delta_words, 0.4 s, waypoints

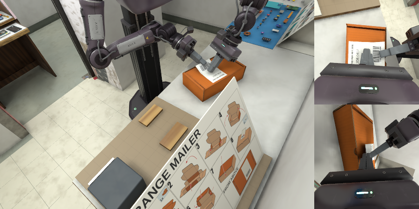R 135 540 662, 69 42 -59, 23 -90 -37, 0. L 163 540 617, -51 84 -18, -47 -9 88, 0. Base. Camera 627, -9 77 64, 99 11 0

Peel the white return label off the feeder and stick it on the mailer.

R away 1 open 13 L down 6 away 1 tipaway 0 open 1 B500500500
